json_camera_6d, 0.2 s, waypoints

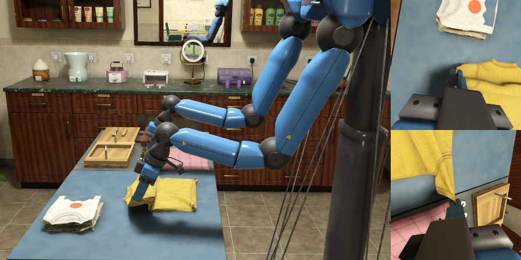R -187 94 1579, -42 87 27, -91 -39 -14, 2. L -179 208 1214, -42 87 26, -2 -30 95, 5. Base. Camera 644, 2 -95 -30
{"right": {"position": [-0.187, 0.094, 1.579], "rotation": [0.019, 0.302, -0.953, -0.909, -0.392, -0.142], "gripper": 0.002}, "left": {"position": [-0.179, 0.208, 1.214], "rotation": [-0.906, -0.397, -0.146, -0.023, -0.299, 0.954], "gripper": 0.005}, "base": [0.000, 0.000, 0.000]}

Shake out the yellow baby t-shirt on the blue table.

{"right": {"position": [-0.212, 0.107, 1.588], "rotation": [0.019, 0.305, -0.952, -0.926, -0.353, -0.132], "gripper": 0.001}, "left": {"position": [-0.204, 0.220, 1.223], "rotation": [-0.939, -0.322, -0.121, -0.023, -0.292, 0.956], "gripper": 0.007}, "base": [0.000, 0.000, 0.000]}
